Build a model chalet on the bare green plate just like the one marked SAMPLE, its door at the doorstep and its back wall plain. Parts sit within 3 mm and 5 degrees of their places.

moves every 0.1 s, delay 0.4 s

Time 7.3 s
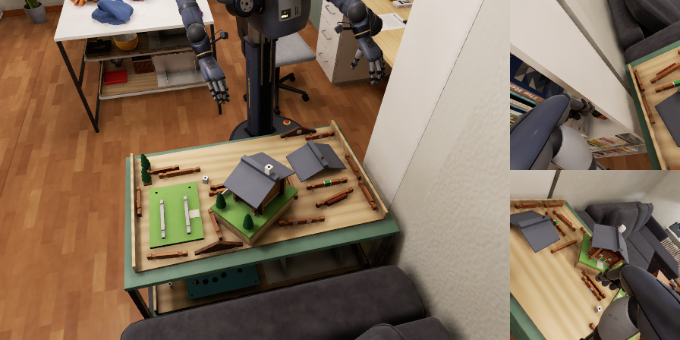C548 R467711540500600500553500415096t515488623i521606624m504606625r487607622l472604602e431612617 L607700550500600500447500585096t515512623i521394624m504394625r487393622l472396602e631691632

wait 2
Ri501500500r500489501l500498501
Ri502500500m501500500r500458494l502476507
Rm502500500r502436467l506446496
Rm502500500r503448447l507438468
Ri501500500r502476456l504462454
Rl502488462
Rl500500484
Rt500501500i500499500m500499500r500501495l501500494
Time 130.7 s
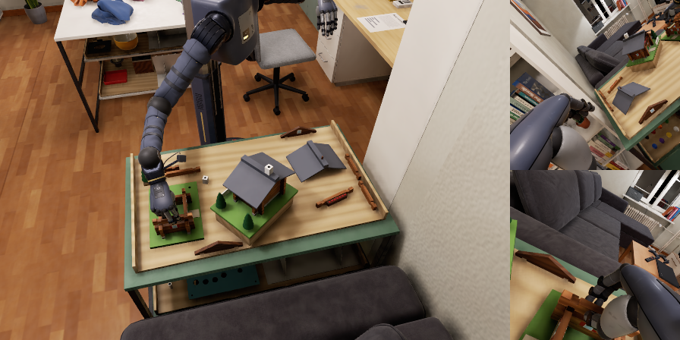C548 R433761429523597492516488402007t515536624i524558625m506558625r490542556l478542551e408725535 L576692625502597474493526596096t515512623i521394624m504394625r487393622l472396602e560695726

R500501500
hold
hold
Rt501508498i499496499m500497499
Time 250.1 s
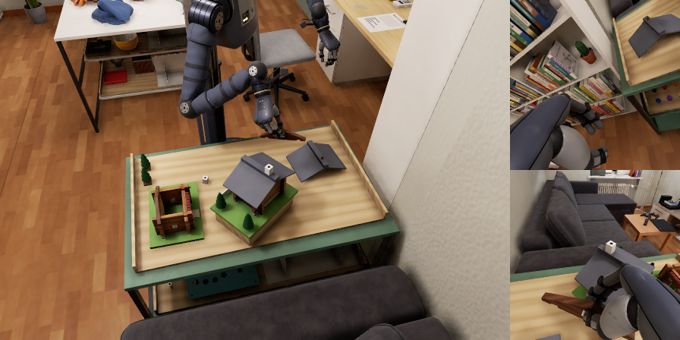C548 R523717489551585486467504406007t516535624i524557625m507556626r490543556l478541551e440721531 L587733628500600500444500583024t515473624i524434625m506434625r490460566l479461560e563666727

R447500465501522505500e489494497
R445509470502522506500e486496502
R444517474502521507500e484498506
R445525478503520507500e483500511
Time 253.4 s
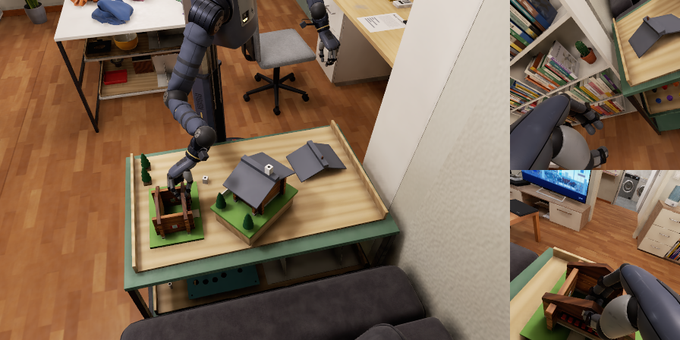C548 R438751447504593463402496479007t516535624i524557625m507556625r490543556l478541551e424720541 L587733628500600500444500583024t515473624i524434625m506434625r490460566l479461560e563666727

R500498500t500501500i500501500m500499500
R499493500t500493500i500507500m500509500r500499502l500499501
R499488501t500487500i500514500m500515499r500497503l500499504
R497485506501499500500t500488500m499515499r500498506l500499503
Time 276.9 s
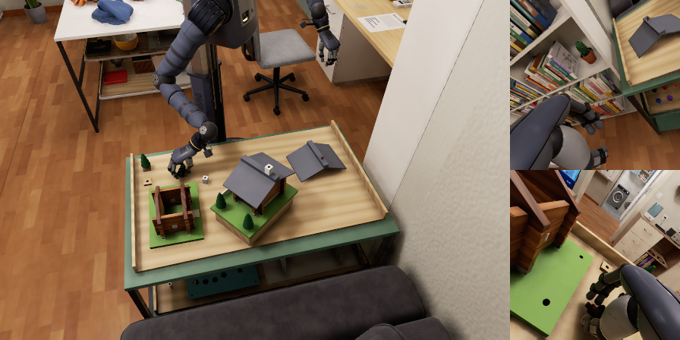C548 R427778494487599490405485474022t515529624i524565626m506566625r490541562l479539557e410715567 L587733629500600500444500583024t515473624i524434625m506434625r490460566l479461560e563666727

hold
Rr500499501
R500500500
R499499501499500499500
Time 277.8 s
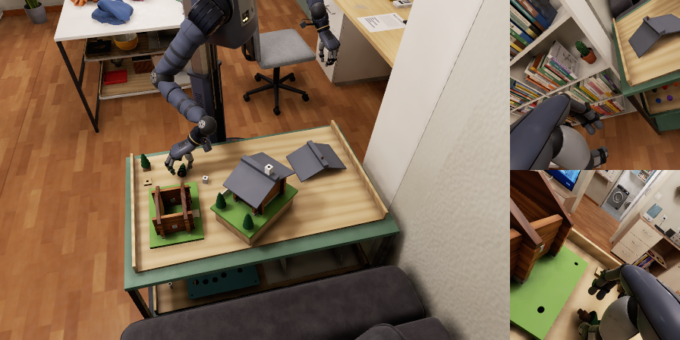C548 R427771494488599488405485474042t515518624i524575626m506575625r490540566l478539559e408714568 L587733628500600500444500583024t515473624i524434625m506434625r490460566l479461560e563666727

R499502512472508491500e509495545
R501505511474507495500e507496530
R502508510479505497500e501496513
R503509508485504498500e499497504
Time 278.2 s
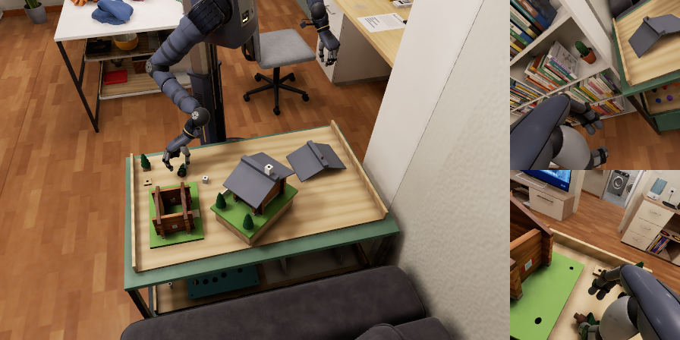C548 R425768496500595469402494483042t515518624i524575626m506575625r490540566l478539559e403708578 L587733628500600500444500583024t515473624i524434625m506434625r490460566l479461560e563666727

R502509507491502498500e501499501
R502506504496501499500e501500500
hold
R500500500
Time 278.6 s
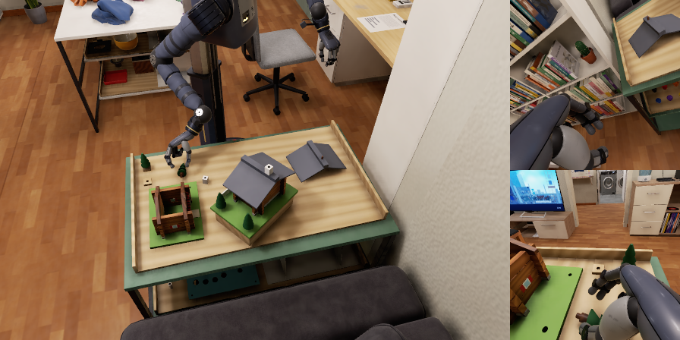C548 R426770500503575434400499494042t515518624i524575626m506575625r490540566l478539559e405706591 L587733629500600500444500583024t515473624i524434625m506434625r490460566l479461560e563666727

hold
hold
hold
R499506500501500499500
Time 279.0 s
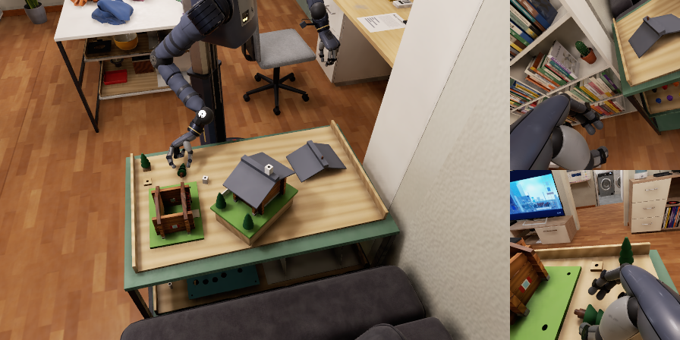C548 R426771501503571430400500496042t515518624i524575626m506575625r490540566l478539559e405705592 L587733629500600500444500583024t515473624i524434625m506434625r490460566l479461560e563666727

R499512500502499499500
R500515499
R500515499t500504500i500495500m500496500
R500512500t500505500i500494500m500495500
R500507501t500505500m500495500
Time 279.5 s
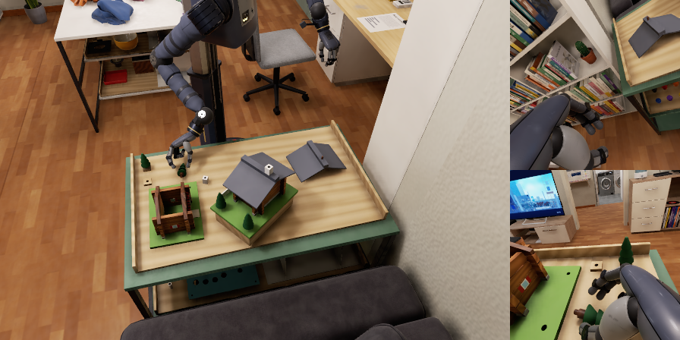C548 R426772501503572430400500496042t515518624i524575626m506575625r490540566l478539559e405705591 L587733629500600500444500583024t515473624i524434625m506434625r490460566l479461560e563666727

R500503501t500504500i500494500m500495500
Rt500504500i500494500m500495500
Rt500504500i500494500m500495500
Rt500504500i499494500m500495500
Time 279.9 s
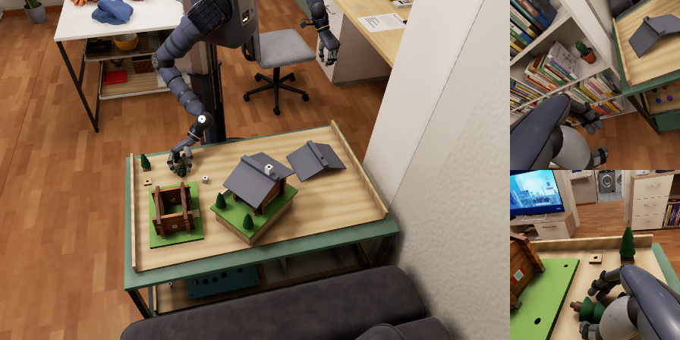C548 R426778501504572431400501495036t515521624i524571626m506572625r490540566l478539559e407707590 L587733628500600500444500583024t515473624i524434625m506434625r490460566l479461560e563666727

Rt500499500m500499500
Rt500508498i499496498m500497498r500500499
Rt501516496i499494498m500494497r500500497l501501498
Rt502522493i499492497m500491496
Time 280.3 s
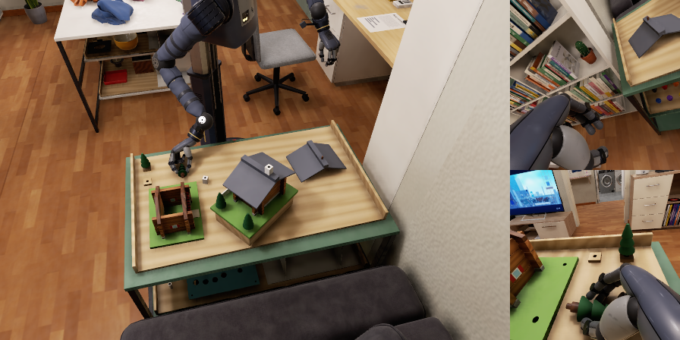C548 R426779501504572431400501495027t515525624i524565626m506567625r490540566l478539559e407708590 L587733629500600500444500583024t515473624i524434625m506434625r490460566l479461560e563666727

Rt502520494r500500497l501501497
R500500499i499490497m500490497r500500497
Rt501512497i499493498m500492498l500500498
Rr500500497l500500498
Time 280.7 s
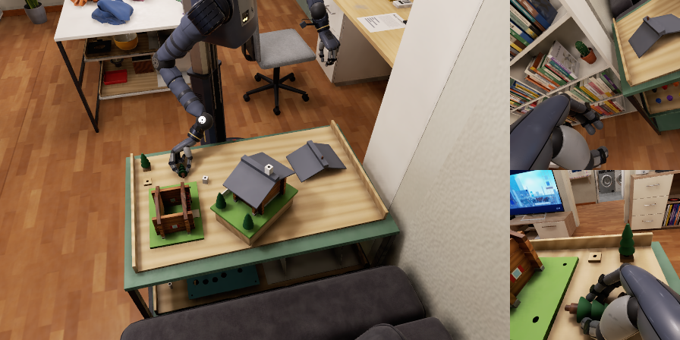C548 R426779501504572431400501495023t515525624i524562625m506565625r490540565l478539559e407708591 L587733629500600500444500583024t515473624i524434625m506434625r490460566l479461560e563666727

Rt501513497m499492497l500500498
R500496500r500501497l500501498
R500488500e494495500
R501484499r500501498l500501498
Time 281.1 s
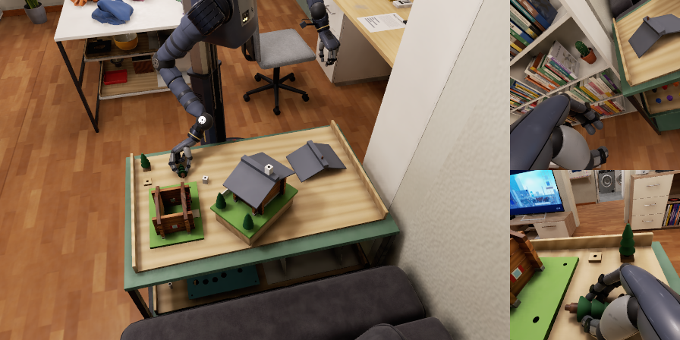C548 R426779501504572431400501495021t515528624i524562625m507566625r490540561l479540556e407708590 L587733629500600500444500583024t515473624i524434625m506434625r490460566l479461560e563666727

R504485495501500500500
R505488491503497501500r499501498l500501498
R505492490507492503500
R505493490510488508500
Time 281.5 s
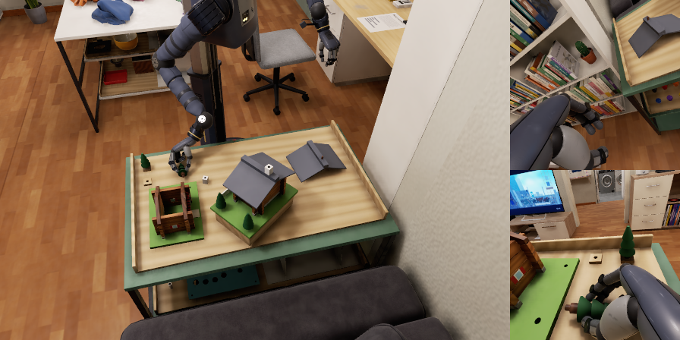C548 R426777501504572431400501495021t515527624i524562625m506565625r491541558l479541553e406707590 L587733628500600500444500583024t515473624i524434625m506434625r490460566l479461560e563666727

R506492490512485514500r500502499e485494473
R507492490512484519500e488496469
R507493490508485523500e495501471
R508495491504485526500e500504474
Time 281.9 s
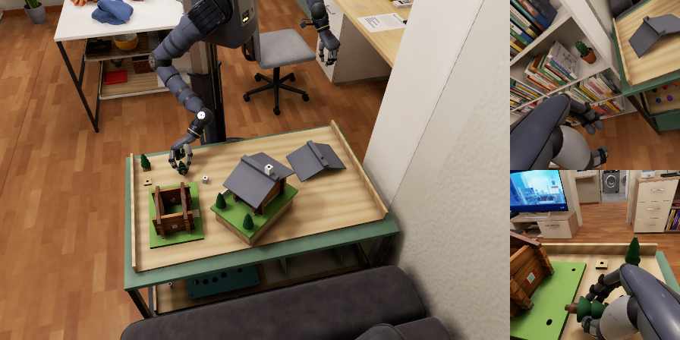C548 R428772498506575434400500492021t515527624i524562625m506565625r490541556l478542551e404705588 L587733629500600500444500583024t515473624i524434625m506434625r490460566l479461560e563666727

R507496492502485527500t502515496e502504476
R507496493500485526500t502517495i499492497m500491496e501503477
R506497493499484526500t502519495i498491497m500490496
R505498493502482525500t501513496i499494498m500493497
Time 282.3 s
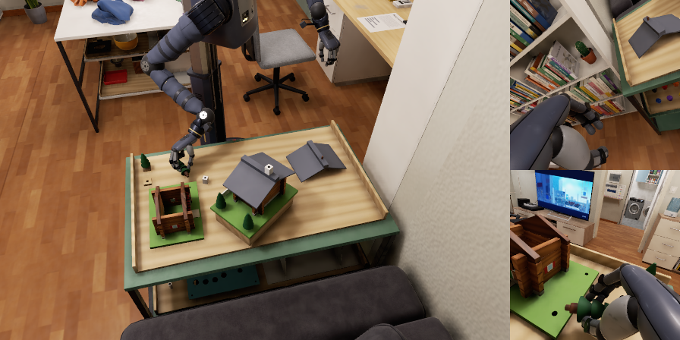C548 R430769494497586449409477466021t515527624i524562625m506565625r490543555l478542551e399704576 L587733628500600500444500583024t515473624i524434625m506434625r490460566l479461560e563666727

R505498493506481523500
R505498492510481520500
R505499492515482519500t501514497e489481472
R505499492519484518500e490480469
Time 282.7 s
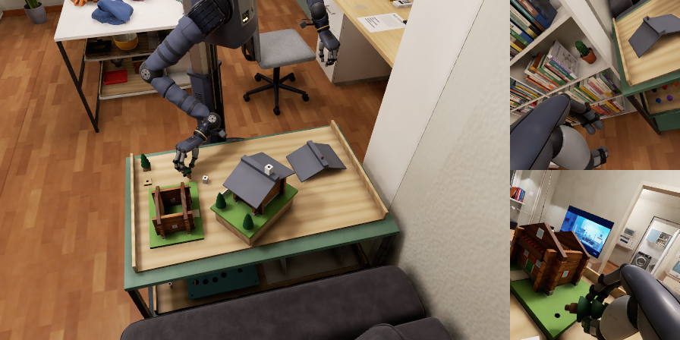C548 R432767491475581447435446447021t515527624i524561625m506565625r490543555l478542551e399705566 L587733629500600500444500583024t515473624i524434625m506434625r490460566l479461560e563666727

R504499491520486518500e493481469
R505500491519487520500e498485469
R505501492518488521500t502515496m500492497e503489468
R505502492515488522500t502514496m500493497e506492469
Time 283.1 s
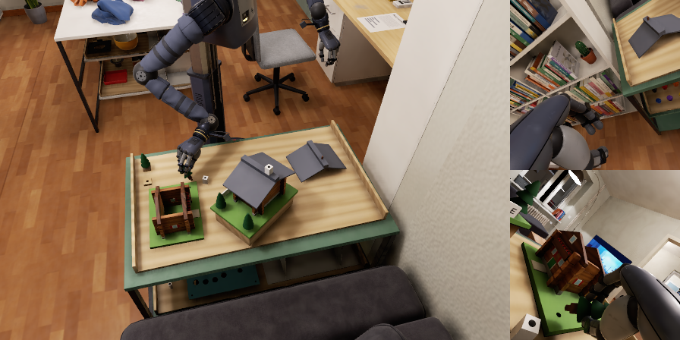C548 R434766488466579449467439428021t515527624i524561625m506565625r490543555l478542551e395700556 L587733629500600500444500583024t515473624i524434625m506434625r490460566l479461560e563666727

R505503493511487523500
R504503493506487521500
R503503494502487517500
R503503495499489513500
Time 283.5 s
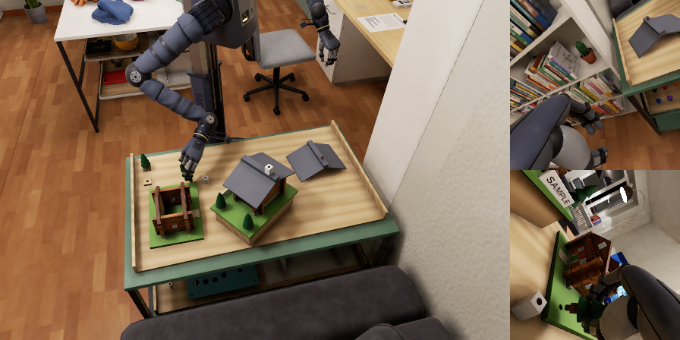C548 R435766485451579464500458409021t515527624i524562625m506565625r490543555l478542551e394693542 L587733628500600500444500583024t515473624i524434625m506434625r490460566l479461560e563666727

R502503495498493508500
R501501496499496504500
hold
R500500500
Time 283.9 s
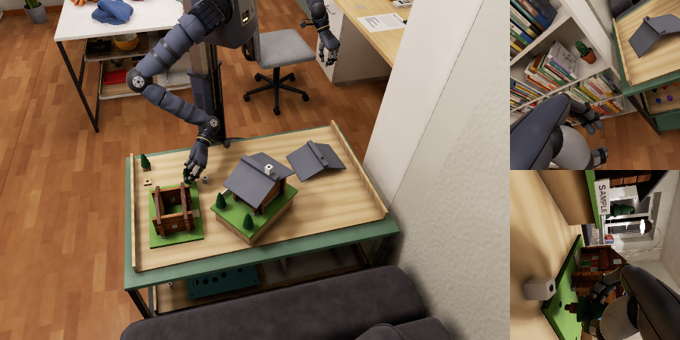C548 R437767481434564462531477408021t516528624i524562625m507565625r490543555l478542551e397692533 L587733628500600500444500583024t515473624i524434625m506434625r490460566l479461560e563666727

hold
hold
R499502498504500497500
R498503497508500494500
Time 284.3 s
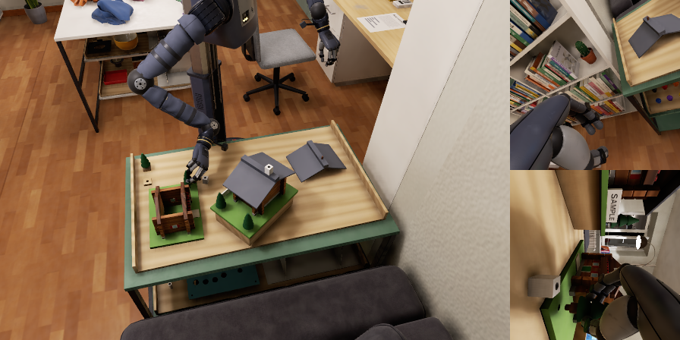C548 R437768479432558456539478411021t516528624i524562625m507565625r490543555l478542551e399692531 L587733628500600500444500583024t515473624i524434625m506434625r490460566l479461560e563666727

R497503496510500493500
R497503497509500493500e494483492
R499503498505500495500
R500503499
R499502499
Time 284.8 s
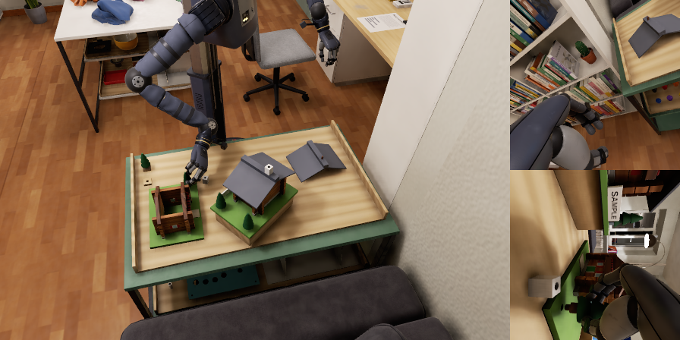C548 R437769479435565460538483409021t516528624i524562625m507565625r490543555l478542551e397690530 L587733628500600500444500583024t515473624i524434625m506434625r490460566l479461560e563666727

R498502499t501514496m499492497
R498502498t502516496i498493498m499491497
R498502498500500501500t502518495i498492498m499490497
R501501501496500503500t503519494i498491497m500489496
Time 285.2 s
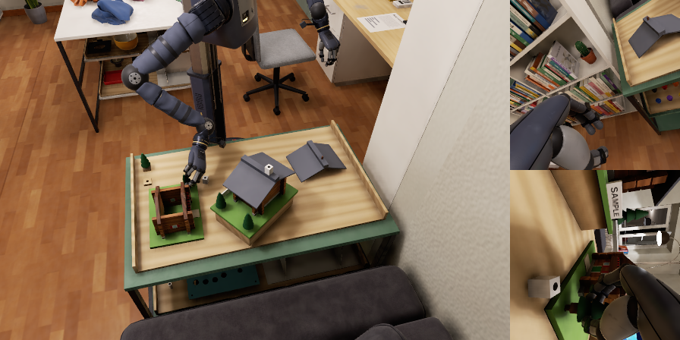C548 R436770478439571465537486408021t515528624i524562625m507565625r490543555l478542551e396686528 L587733628500600500444500583024t515473624i524434625m506434625r490460566l479461560e563666727

R503502504493500506500i499491497
R504503505491500508500
R504503504491500507500t502516496i499493498m500491496
R503502503495500504500t501513497i499494498m500492497
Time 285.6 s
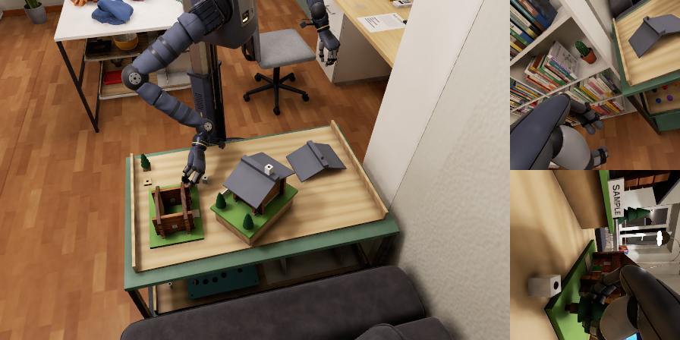C548 R435771478438570464538486408021t514528624i523562625m506565626r490543555l478542551e396686528 L587733629500600500444500583024t515473624i524434625m506434625r490460566l479461560e563666727

hold
hold
Rm499493497
hold
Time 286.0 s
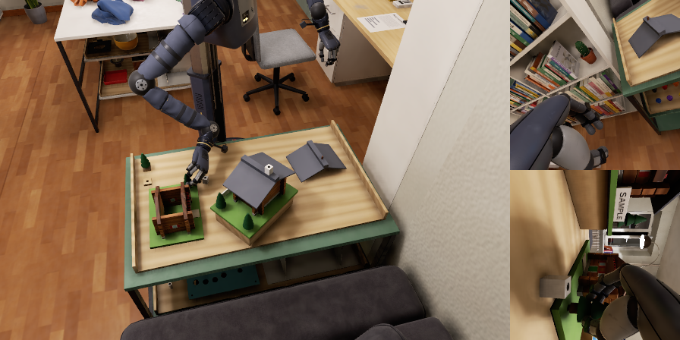C548 R437772479432559457539479410021t515528624i524562625m506565625r490543555l478542551e399694531 L587733629500600500444500583024t515473624i524434625m506434625r490460566l479461560e563666727

R500501500
R500502500
R500503500
Rt501511498i499496499m500495498
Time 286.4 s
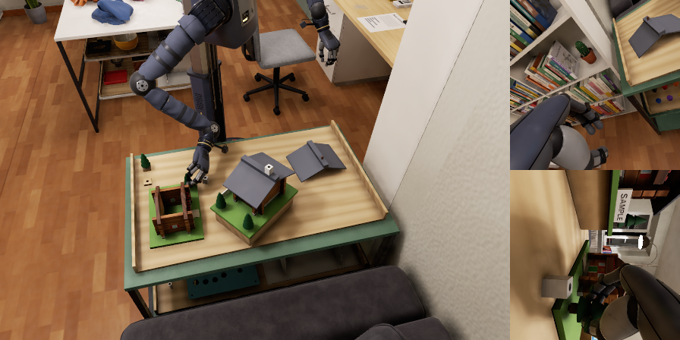C548 R437772479432559456539479410021t515527624i524561625m506565625r490543555l478542551e400695532 L587733629500600500444500583024t515473624i524434625m506434625r490460566l479461560e563666727

R500501500t500504499i500499499m500498499
Rt500499500i500501500m500501500
R500501500t500498500i500502500m500502500
Rt501497500i500503500m500503500
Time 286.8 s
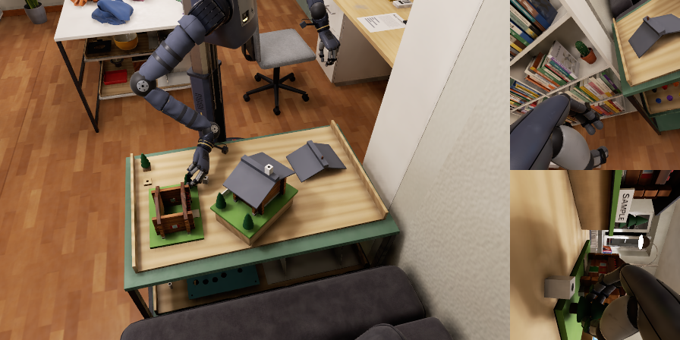C548 R437772479432559456539479410021t515527624i524561625m506565625r490543555l478542551e400695532 L587733629500600500444500583024t515473624i524434625m506434625r490460566l479461560e563666727

Rt501496500i500504500m500504500
Rt501491500i500511500m500508500r500498504l500498504
Rr500499503l500499503
Rt500496500r500498507l501498506
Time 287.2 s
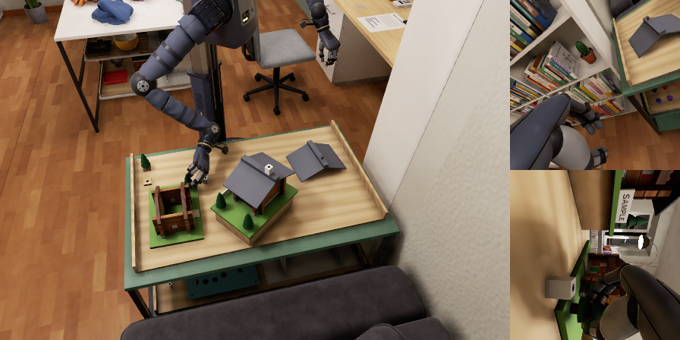C548 R437773479432559456539479410025t514525624i524563625m506567625r490543555l478542551e400695532 L587733629500600500444500583024t515473624i524434625m506434625r490460566l479461560e563666727

Rr500499503l500500503
Rt500501500m501500500r500497504l500500503
Rt500501500r500499503l500500502
Rr500499503
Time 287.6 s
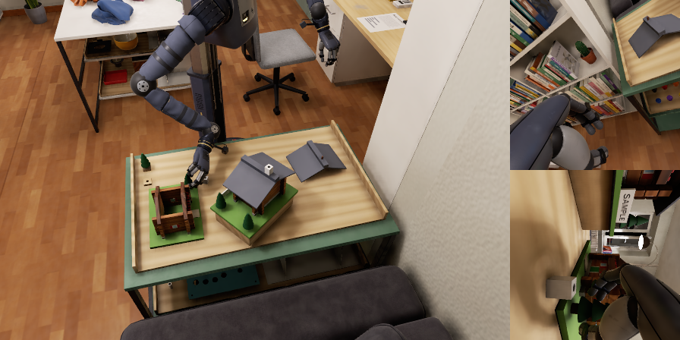C548 R437773479432559456539479410042t515517624i524574625m506575625r490542559l478540554e400695532 L587733628500600500444500583024t515473624i524434625m506434625r490460566l479461560e563666727

hold
Rr500500502l501500501
R501499501t500499500i500502500m500501500r500501501
R505495504r500501501
R511491507l500499501
R516487510e503502498
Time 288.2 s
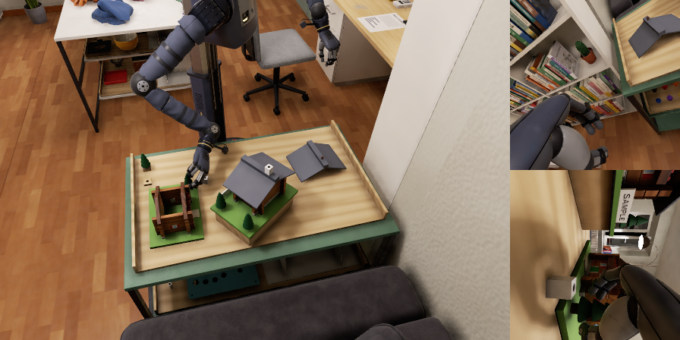C548 R437773479432559456539479410042t515518624i524575625m507575625r490539565l478540558e400695532 L587733629500600500444500583024t515473624i524434625m506434625r490460566l479461560e563666727

R517485513
R511489517
R504495522500502501500
R495498526500508501500
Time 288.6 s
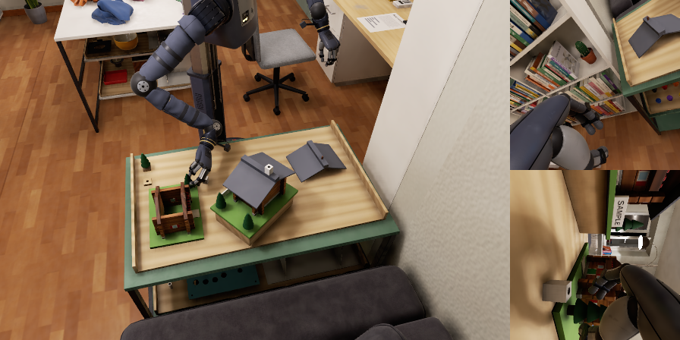C548 R440770481432559456539479410044t515517624i524577625m507576625r490540566l479539559e400696532 L587733628500600500444500583024t515473624i524434625m506434625r490460566l479461560e563666727

R489498527500515501500
R479500522501523502500e502520536
R469501515502528502500e503523549
R457502510502530501500e503520555
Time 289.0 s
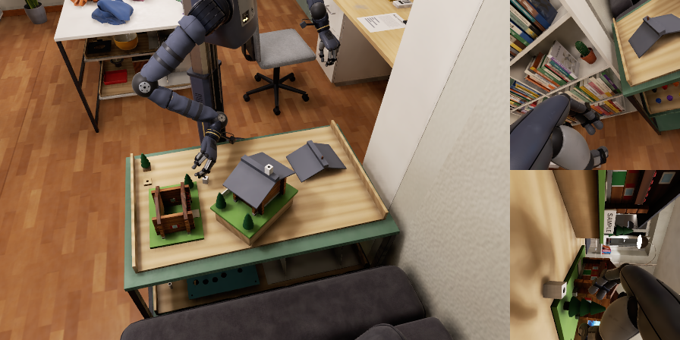C548 R444766490430558458537480409044t515517624i524577625m507576625r490540566l479539560e401697534 L587733628500600500444500583024t515473624i524434625m506434625r490460566l479461560e563666727

R449502506500530500500e507517554
R443501504498528500500e509512548
R443499503498526500500e505505531
R449498503498521500500
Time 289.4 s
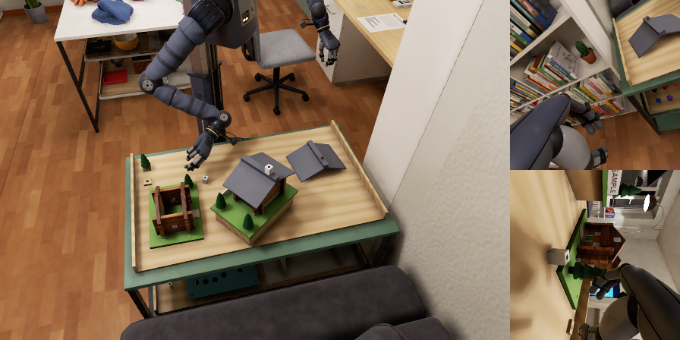C548 R435766499420558482509481402044t515517624i524577625m507576625r490540566l479539560e402705549 L587733628500600500444500583024t515473624i524434625m506434625r490460566l479461560e563666727

R459499502498515500500
R471499501499508500500
R481499501499504500500
R490500501
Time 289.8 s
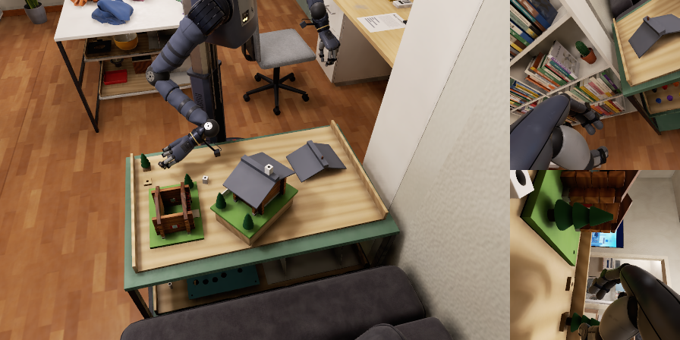C548 R409766503421558519464481409044t515517624i524577625m507576625r490540566l479539560e404710568 L587733629500600500444500583024t515473624i524434625m506434625r490460566l479461560e563666727

hold
hold
hold
hold
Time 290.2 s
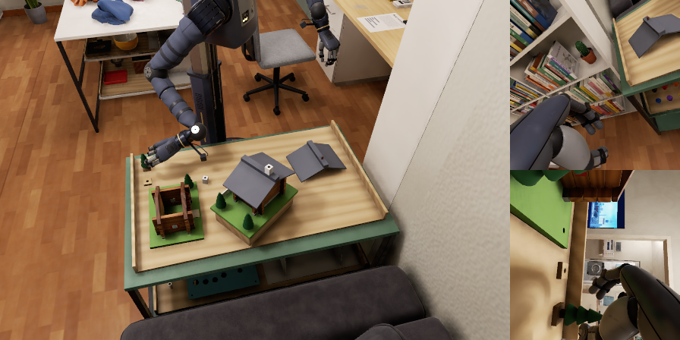C548 R398766504424559528453480414044t515517624i524577625m507576625r490540566l479539560e402708571 L587733629500600500444500583024t515473624i524434625m506434625r490460566l479461560e563666727

R497502501501500501500
R493505503
R489508504
R485510505
R485511505
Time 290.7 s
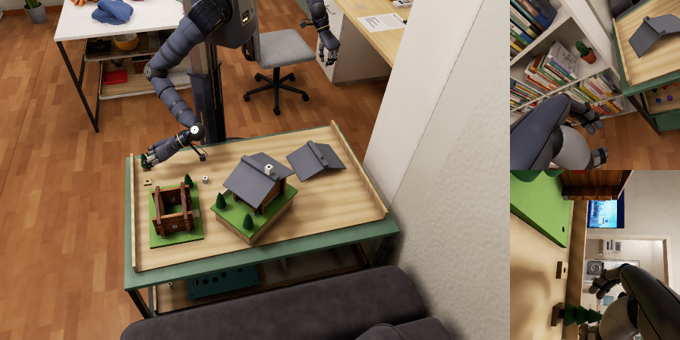C548 R398766504424559527453479414044t515517624i524577625m507576625r490540566l479539560e402708571 L587733628500600500444500583024t515473624i524434625m506434625r490460566l479461560e563666727

R487509505t500505500i500496500m500495500
R491507504i500495500
R494505502t500505500m500495500
R497502501t500505500i500496500m500495500
